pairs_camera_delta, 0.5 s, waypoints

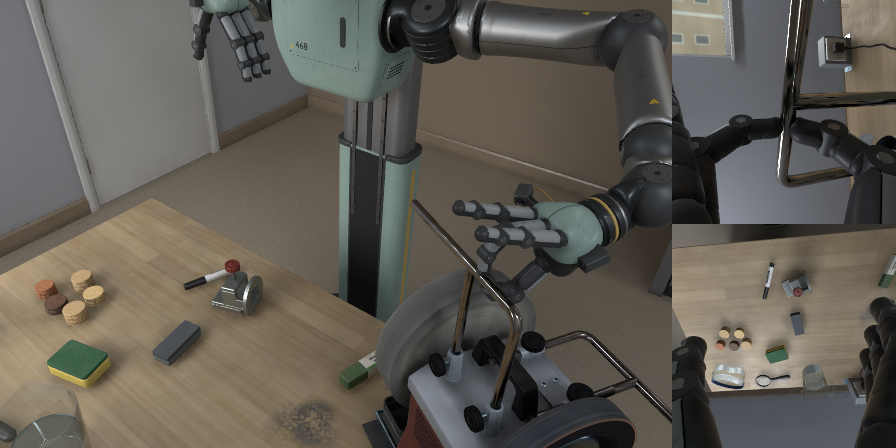R -194 -291 973, 0 81 58, 79 36 -50, 126, tips 0 -75 145, 23 74 147, 0 74 147, -23 74 147. L 163 60 626, -91 40 -11, 24 72 65, 5, tips 0 14 129, 23 -89 140, 0 -9 130, -23 -88 141. Camera 831, 0 -82 -58

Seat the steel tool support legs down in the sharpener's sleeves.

R: position x=+0 y=-1 z=+0 | L: position x=+0 y=+3 z=+2 rotation rx=+0.1 ry=+0.0 rz=+0.0 grip=-5 thumb thumb_x=+0 thumb_y=-14 thumb_z=-10 index index_x=+0 index_y=+0 index_z=+0 middle middle_x=+0 middle_y=+19 middle_z=-14 ring ring_x=+0 ring_y=-1 ring_z=-1
